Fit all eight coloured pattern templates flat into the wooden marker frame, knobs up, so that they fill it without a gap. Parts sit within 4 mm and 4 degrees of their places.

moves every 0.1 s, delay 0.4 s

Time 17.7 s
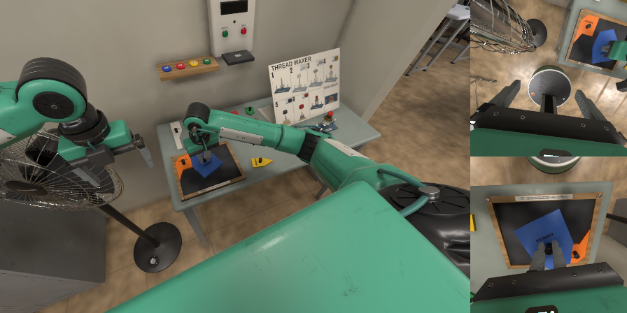C552 R467647352497600504411499455015e562611343 L433594307500600500590500544110e357557259

R498516496
R501513499
R501509500
hold
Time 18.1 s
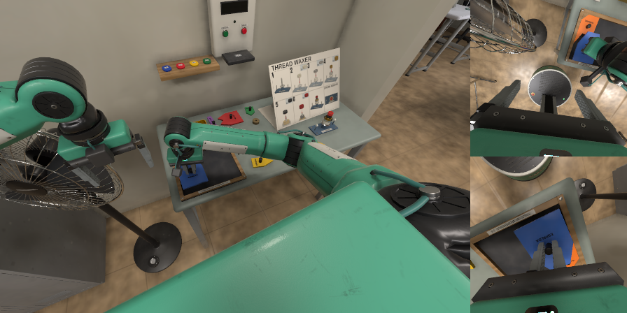C552 R456652343498600505401498488015e549615340 L433594307500600500590500544110e357557259

R500500499
hold
hold
R501499499
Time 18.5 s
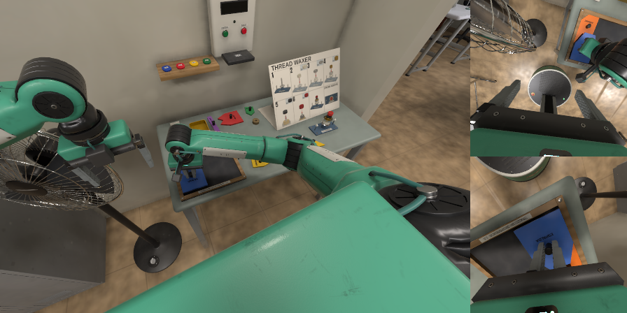C552 R456656343497600505401498488015e550616339 L433594307500600500590500544110e357557259

hold
R502499500
R502499500
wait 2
R500499499500501499500
R501501499
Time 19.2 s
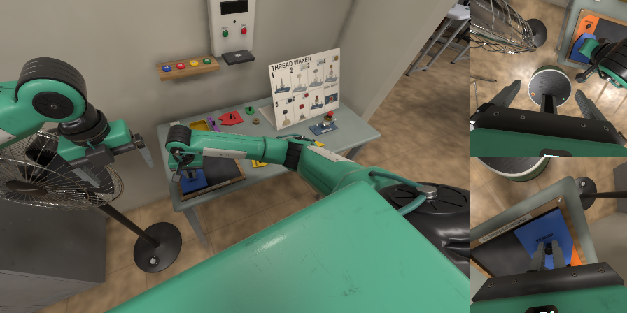C552 R456656343497600505401498488015e550616339 L433594307500600500590500544110e357557259

R501504499500500499500
R501505499
R501504499
R501503500
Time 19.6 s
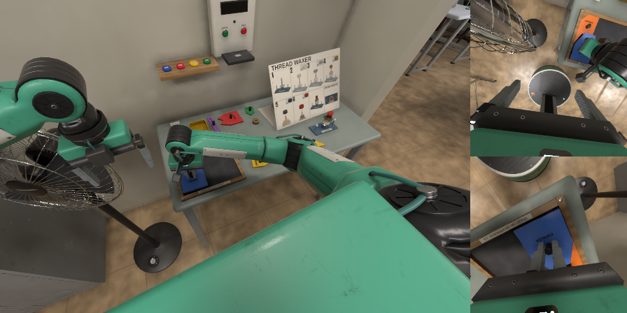C552 R456657343498600505401499489015e550616339 L433594307500600500590500544110e357557259

R501503500
R500502498
R499501496
R498500495
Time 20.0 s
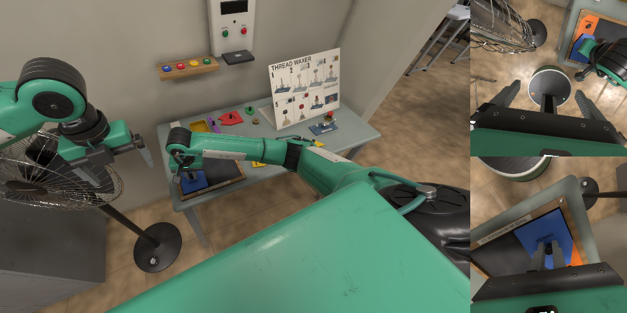C552 R457659343499600505401499488015e550617339 L433594307500600500590500544110e357557259

R499500497
R500501498499500500500
R500502498498500499500
R500503498497500499500
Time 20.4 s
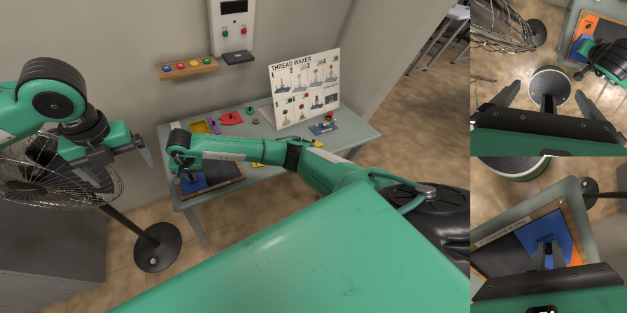C552 R456660342499600505401499488015e550617338 L433594307500600500590500544110e357557259

R500504498496500499500
R500503498496500499500
hold
hold
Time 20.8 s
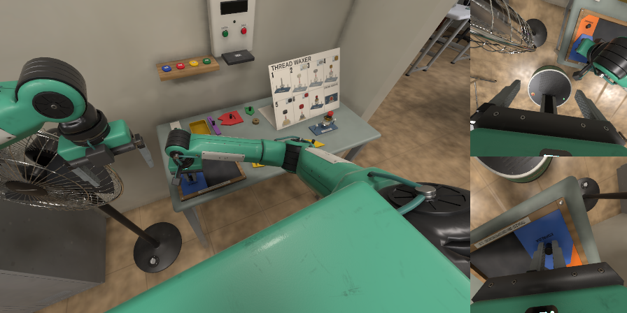C552 R456661342500600504401500488015e549617338 L433594307500600500590500544110e357557259

R500499499500500500500
hold
hold
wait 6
R501499499500500500519
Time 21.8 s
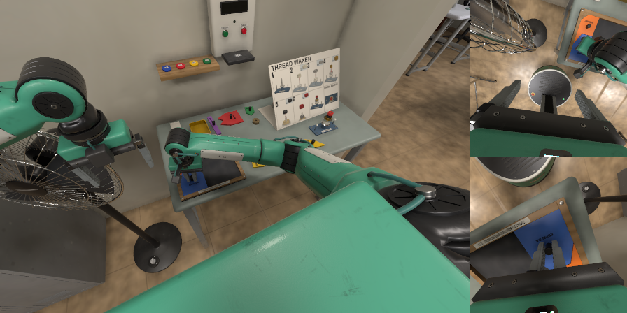C552 R456662342501600500401501488015e548618338 L433594307500600500590500544110e357557259

hold
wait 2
R500498500
R500496499
R500491499
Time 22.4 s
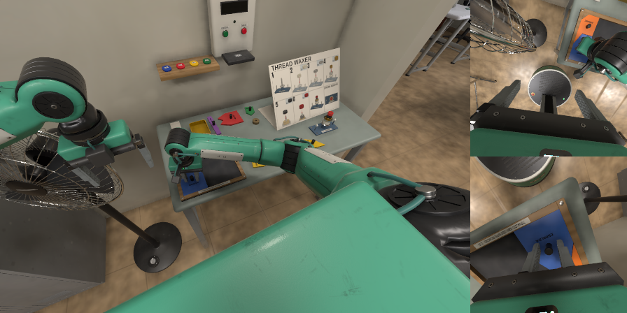C552 R456662342501600500401501488034e548617338 L433594307500600500590500544110e357557259

R500486501
R497482508502500500500
R494482517505499501500
R489485529509498501500
R484489543513497502500
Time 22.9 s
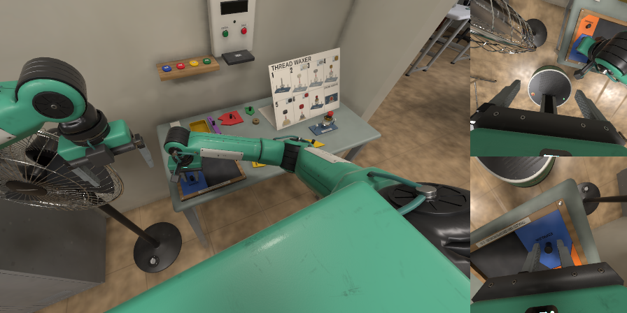C552 R456659342501600500401501488034e548616339 L433594307500600500590500544110e357557259

R479493552515497502500
R477496558517496503500
R477497559518496504500
R477497560518496504500
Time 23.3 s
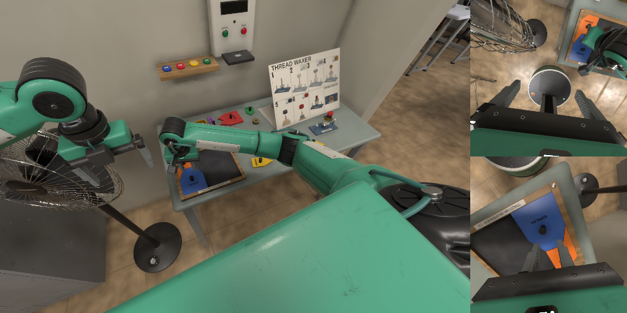C552 R452653351500600509401501487034e545613342 L433594307500600500590500544110e357557259

R477497560518496504500
R476498560518496504500
R478500557518496504500
R479502552516496504500e479486501
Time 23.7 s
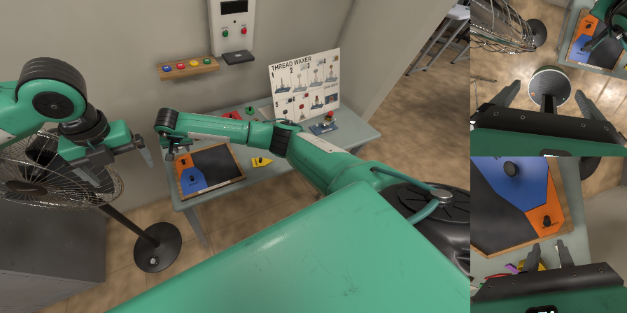C552 R443652375495595531402501481034e539605345 L433594307500600500590500544110e357557259

R484504542513497504500e481485502
R489505530510498504500e484486502
R494506516506498502500e489492499
R498504506503499501500e494498498
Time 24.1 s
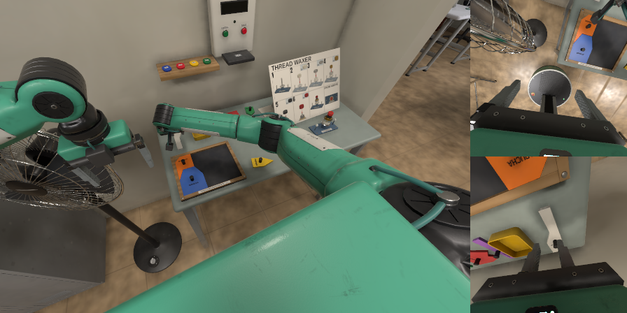C552 R433652399488584553403501476034e530600346 L433594307500600500590500544110e357557259

R500503501e496501498
hold
hold
hold
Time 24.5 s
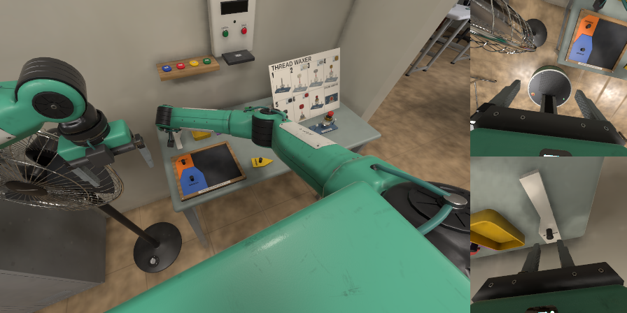C553 R428655411484577562404501473034e524595347 L433594307500600500590500544110e357557259

R499505499500500501500
R498510500
R497514503
R496514505
R498511505
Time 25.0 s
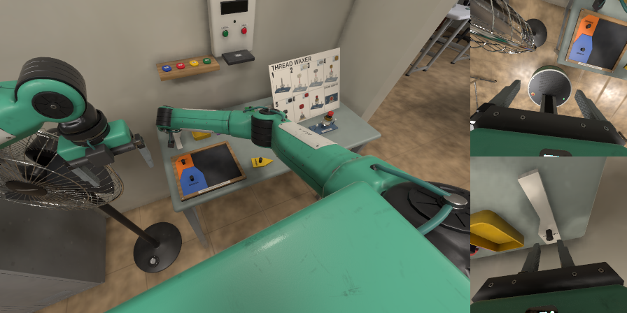C552 R428655411483577562404501473034e524595346 L433594307500600500590500544110e357557259

R499507503500500500466
hold
R501501500
hold
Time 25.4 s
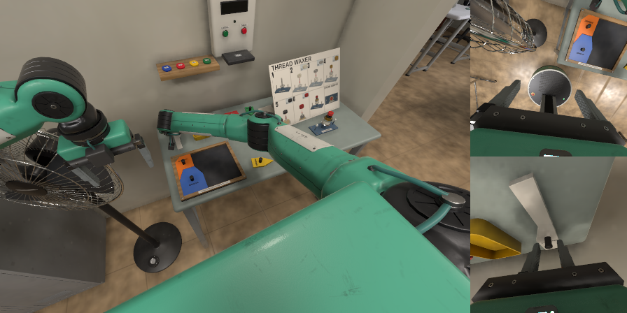C552 R426661412483577562404500473034e521597344 L433594307500600500590500544110e357557259

R502500500
R502497500
R502492499
R501484499
